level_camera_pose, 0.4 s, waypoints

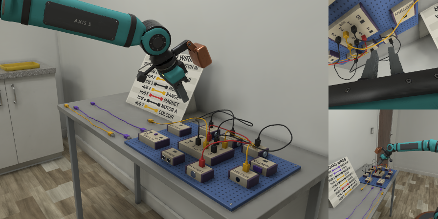R 60 254 909, 41 85 34, -41 -16 90, 22. Camera 1199, 0 31 95, 100 0 0
R515563477541585534459484590022

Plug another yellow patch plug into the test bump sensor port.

R499563510517597517501482598022
